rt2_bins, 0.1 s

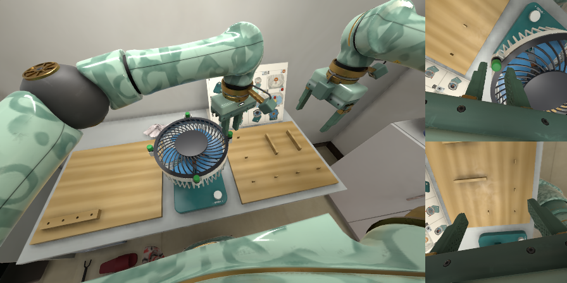R 386 -382 1072, 0 0 -100, -99 -11 0, 92. L 413 -135 1049, 0 0 -100, -32 95 0, 28. Base. Camera 139 -17 1366, 59 -13 -79, -22 -98 0

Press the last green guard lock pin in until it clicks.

0 128 128 128 128 128 128 42 128 128 128 128 128 128 254 128 128 128
